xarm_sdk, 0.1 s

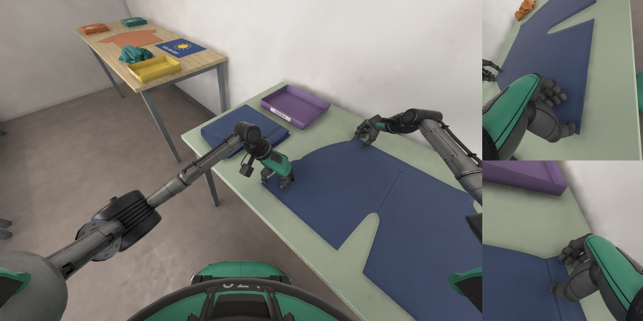R 607 -504 817, 0 0 -100, 100 -8 0, 41, tips 15 19 124, 21 75 126, 4 75 125, -12 76 122, -28 78 109. L 405 -114 816, -1 0 -100, 21 98 0, 41, tips 15 -18 124, 21 -75 125, 4 -75 125, -12 -76 122, -28 -78 109. Base. Head 0 46. Camera 128 0 1299, 61 0 -79, 0 -100 0
right.set_servo_cartesian([607.0, -504.1, 816.9, 179.7, 0.2, 85.2])
right.set_gripper_position(366)
right.move_thumb(14.8, 19.0, 124.2)
right.move_index(20.9, 75.3, 125.6)
right.move_middle(4.1, 75.4, 125.4)
right.move_ring(-12.4, 75.7, 121.7)
right.move_little(-27.6, 77.7, 109.4)
left.set_servo_cartesian([404.8, -114.2, 815.8, 179.9, -0.4, 167.6])
left.set_gripper_position(366)
left.move_thumb(15.1, -18.5, 124.0)
left.move_index(21.0, -74.6, 125.0)
left.move_middle(4.2, -75.0, 124.9)
left.move_ring(-12.4, -76.0, 121.7)
left.move_little(-27.7, -77.7, 109.3)
base.move(0.0, 0.0, 0.0)
head.move(-0.1, 45.8)

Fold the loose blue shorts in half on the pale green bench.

right.set_servo_cartesian([607.7, -504.5, 814.9, 179.8, 0.1, 85.2])
right.set_gripper_position(363)
right.move_thumb(14.7, 18.9, 124.3)
right.move_middle(4.1, 75.0, 125.9)
right.move_ring(-12.4, 75.3, 121.7)
right.move_little(-27.5, 78.1, 109.5)
left.set_servo_cartesian([405.0, -113.8, 813.3, 179.7, -0.4, 167.6])
left.set_gripper_position(370)
left.move_thumb(15.2, -18.2, 124.0)
left.move_index(21.0, -75.1, 125.2)
left.move_middle(4.2, -75.6, 125.3)
left.move_ring(-12.4, -76.1, 121.6)
left.move_little(-27.7, -77.5, 109.4)
base.move(0.1, 0.0, 0.0)
head.move(0.0, 45.8)
